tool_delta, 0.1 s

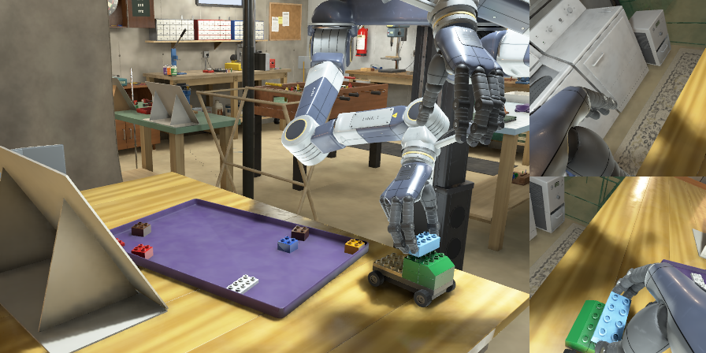R 278 355 850, 21 94 -26, -76 -1 -65, 58, tips 16 11 124, 24 84 125, 6 84 125, -10 42 56, -22 42 51. L 247 127 711, -16 99 -2, -19 -1 98, 96, tips 15 12 123, 21 -106 124, 4 -106 125, -13 -107 122, -28 -104 102. Base. Camera 1426, 0 27 96, 100 -1 0

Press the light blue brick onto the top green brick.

R498496504500501500485t502523497i499488499m500489499r500500500l501500500 L500500500500500500500 B500500500
